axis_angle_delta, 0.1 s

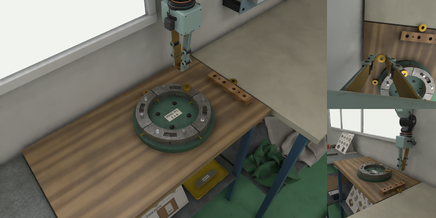R -23 -845 907, 0 -1 -100, 6 100 -1, 30. Base. Camera 554 -224 1585, -41 -53 -74, -76 65 -5

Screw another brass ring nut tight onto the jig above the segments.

position: 3.1 0.5 2.0; rotation: 0.08 0.05 1.00 5.0; gripper: 0.0
base: 0.0 0.0 0.0
